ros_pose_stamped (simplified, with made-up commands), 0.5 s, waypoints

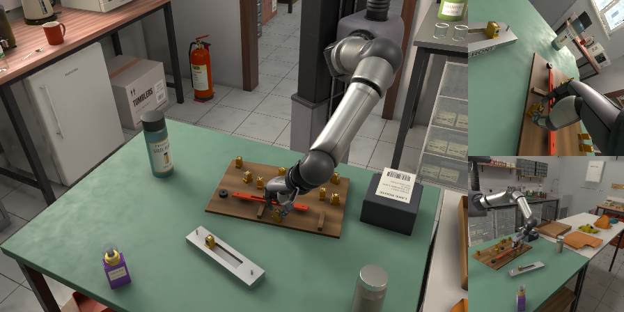R 233 -585 41, 1 0 -100, -100 -4 -1, 15, tips 13 20 104, 13 58 105, 5 37 62, -8 34 56. Base. Camera 752 -1101 749, -64 49 -59, 63 77 -5
pose: {position: {x: 0.2330, y: -0.5847, z: 0.0409}, orientation: {x: -0.723, y: 0.691, z: -0.001, w: 0.002}}
gripper: {position: 0.0148}
thumb: {thumb_x: 0.0126, thumb_y: 0.0201, thumb_z: 0.1044}
index: {index_x: 0.0130, index_y: 0.0585, index_z: 0.1049}
middle: {middle_x: 0.0052, middle_y: 0.0365, middle_z: 0.0625}
ring: {ring_x: -0.0080, ring_y: 0.0339, ring_z: 0.0557}
base: {forward: 0.0000, left: 0.0000, turn_left: 0.000}

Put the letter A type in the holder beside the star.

pose: {position: {x: 0.2344, y: -0.5853, z: 0.0375}, orientation: {x: -0.725, y: 0.688, z: 0.001, w: -0.001}}
gripper: {position: 0.0115}
thumb: {thumb_x: 0.0126, thumb_y: 0.0241, thumb_z: 0.1044}
index: {index_x: 0.0130, index_y: 0.0565, index_z: 0.1049}
middle: {middle_x: 0.0051, middle_y: 0.0366, middle_z: 0.0626}
ring: {ring_x: -0.0080, ring_y: 0.0340, ring_z: 0.0540}
base: {forward: -0.0001, left: 0.0004, turn_left: 0.000}
